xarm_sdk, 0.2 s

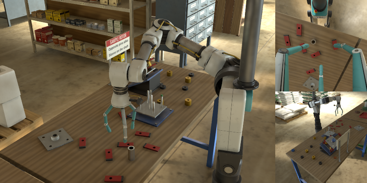R 463 28 183, 0 0 -100, 48 88 0, 104, tips 0 -57 200, 51 29 200, -51 29 200. Base. Camera 44 1062 988, 28 -83 -48, -95 -31 -1
arm.set_servo_cartesian([463.1, 28.0, 183.3, 179.9, -0.1, 151.3])
arm.set_gripper_position(504)
arm.move_thumb(0.0, -57.5, 199.8)
arm.move_index(50.8, 29.2, 199.8)
arm.move_middle(-50.8, 29.2, 199.8)
base.move(0.0, 0.0, 0.0)

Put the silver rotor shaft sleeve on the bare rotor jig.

arm.set_servo_cartesian([445.8, -6.8, 114.4, 179.8, -0.2, 142.3])
arm.set_gripper_position(406)
arm.move_thumb(0.0, -46.5, 199.8)
arm.move_index(40.8, 23.2, 199.8)
arm.move_middle(-40.8, 23.2, 199.8)
